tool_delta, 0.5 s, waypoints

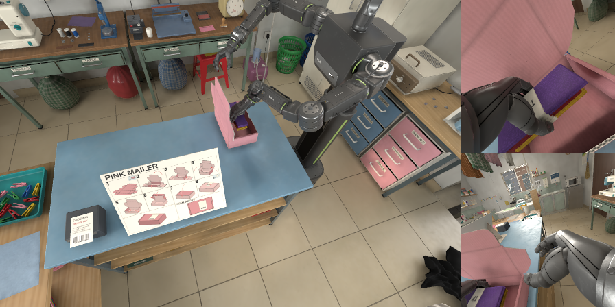R 1 721 996, 5 56 -83, -100 1 -6, 44, tips 13 11 104, 18 67 106, 4 67 105, -10 69 102, -23 70 92. L 82 866 785, 0 100 -1, 95 0 33, 51, tips 13 -8 105, 17 -72 105, 3 -71 106, -11 -70 102, -23 -78 90. Base. Camera 1777, 5 84 54, 100 -6 0

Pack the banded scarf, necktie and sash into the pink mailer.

R500500500500500500500t500500500i500500500r500500500l500501500 L498499569500501500485t500481498i501509499m500504499r501503500l500500500 B500500500
